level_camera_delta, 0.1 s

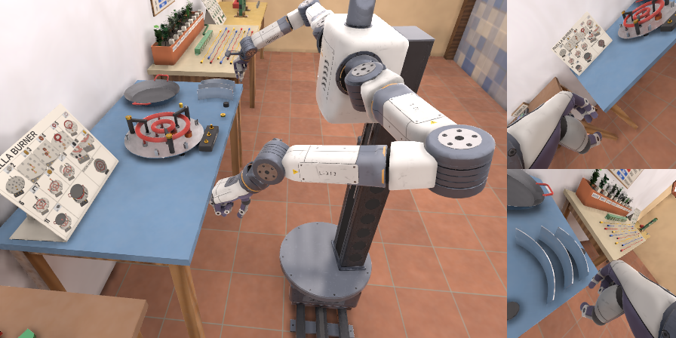R -81 706 1661, 0 100 1, -40 0 91, 18, tips 16 23 124, 16 69 125, 6 43 74, -10 40 66, -21 39 59. L -57 596 570, 0 100 1, 95 0 -31, 25, tips 15 -27 124, 24 -67 126, 7 -67 126, -10 -40 66, -21 -40 60. Base. Camera 819, 0 63 78, 100 1 0

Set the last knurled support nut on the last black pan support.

R484509453499480500507t499497501i499506501m500500500r500500500l500500501 L500500500500500500499t500500500m500500500r500500500l500500499 B500500500
